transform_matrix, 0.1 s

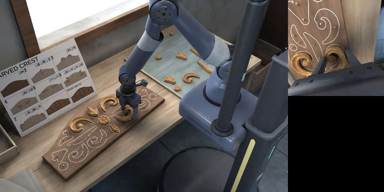R 337 300 56, 0 0 -100, -99 -14 0, 63. Base. Camera -441 916 1136, 53 -48 -70, -67 -74 0
matrix: 0.139 -0.990 0.001 0.337 -0.990 -0.139 -0.002 0.300 0.002 -0.001 -1.000 0.056; gripper: 0.063
base: 0.000 0.000 0.000

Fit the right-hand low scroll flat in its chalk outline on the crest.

matrix: 0.139 -0.990 0.001 0.336 -0.990 -0.139 -0.002 0.300 0.002 0.000 -1.000 0.050; gripper: 0.053
